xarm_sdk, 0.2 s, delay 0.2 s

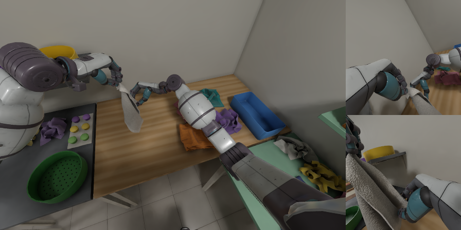R 697 138 163, -38 70 -61, 80 58 17, 20, tips 21 38 154, 30 79 155, 6 77 155. L 624 169 354, 31 -16 -94, -82 45 -35, 0, tips 25 -57 152, 30 -76 153, 8 -66 156. Base. Head -7 51. Camera 156 -9 695, 62 -8 -78, -12 -99 0
right.set_servo_cartesian([696.9, 138.0, 162.8, 164.4, -50.6, 138.3])
right.set_gripper_position(141)
right.move_thumb(21.3, 37.6, 153.6)
right.move_index(30.1, 78.7, 154.7)
right.move_middle(5.6, 76.8, 154.8)
left.set_servo_cartesian([623.7, 168.6, 354.5, -159.4, 0.7, -118.4])
left.set_gripper_position(0)
left.move_thumb(24.6, -56.9, 151.6)
left.move_index(30.2, -75.6, 153.4)
left.move_middle(7.9, -65.7, 155.7)
base.move(0.0, 0.0, 0.0)
head.move(-7.0, 51.2)

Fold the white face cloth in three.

right.set_gripper_position(28)
right.move_thumb(21.4, 45.7, 153.6)
right.move_index(30.1, 70.6, 154.8)
right.move_middle(5.6, 67.0, 154.9)
left.set_servo_cartesian([623.7, 168.6, 354.6, -159.4, 0.7, -118.4])
left.move_thumb(25.7, -86.1, 136.7)
left.move_index(29.4, -58.2, 146.8)
left.move_middle(7.2, -51.2, 147.6)
base.move(-0.1, 0.1, 0.0)
